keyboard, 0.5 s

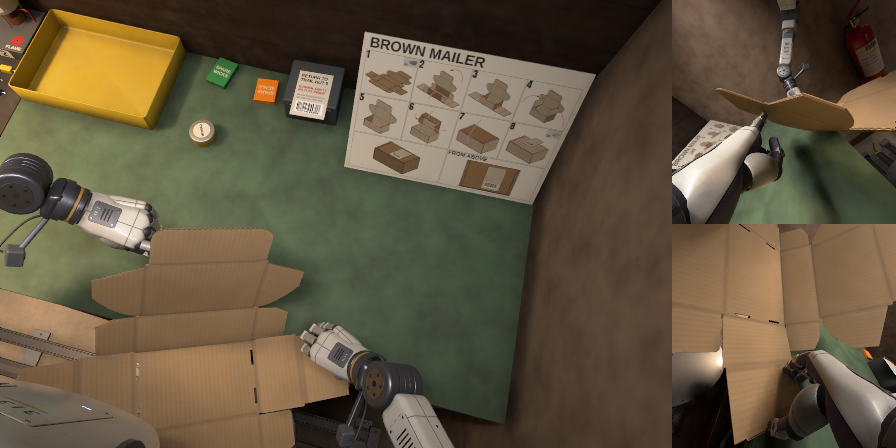R -4 975 61, -1 100 2, -83 -2 55, 68, tips 11 13 125, 21 96 125, 5 95 125, -12 96 122, -28 97 106. L -309 815 235, 24 97 -6, -93 25 25, 0, tips 27 -84 88, 24 -153 84, 5 -40 64, -10 -38 59, -21 -38 54. Base. Camera 1871, 1 94 33, 100 -1 0

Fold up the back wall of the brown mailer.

R> thumb 6 0 1 middle -4 1 1 L> d29 f53 s39 i3 e6 j10 index 5 6 9
